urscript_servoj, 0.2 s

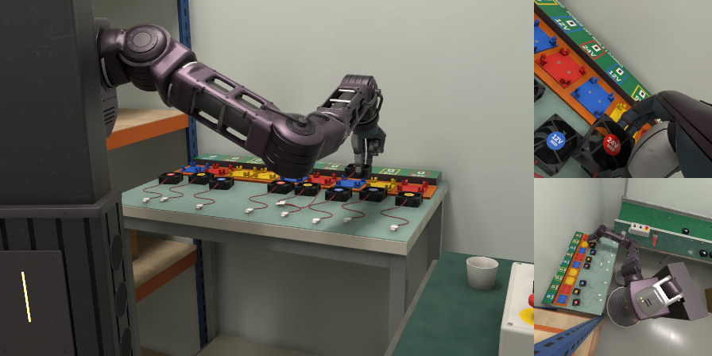R joints -40 51 60 101 66 -70 -5, 286 -564 76, 0 0 -100, 95 -33 0, 45, tips 13 10 105, 20 67 105, 6 67 105, -9 36 47, -18 35 42. Torso joints 625. Base. Camera -962 -442 379, 97 7 -25, 6 -100 -3
servoj([-0.6985, 0.8901, 1.0507, 1.7659, 1.1539, -1.2179, -0.0820])
rq_move(113)
set_thumb([0.013, 0.010, 0.105])
set_index([0.020, 0.067, 0.105])
set_middle([0.006, 0.067, 0.105])
set_ring([-0.009, 0.036, 0.047])
set_little([-0.018, 0.035, 0.042])
set_torso([0.625])
set_base([0.000, 0.000, 0.0000])

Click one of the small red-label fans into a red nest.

servoj([-0.7604, 0.9224, 1.0965, 1.6464, 1.2254, -1.1616, -0.1715])
rq_move(159)
set_thumb([0.014, 0.031, 0.101])
set_index([0.019, 0.058, 0.104])
set_middle([0.005, 0.056, 0.102])
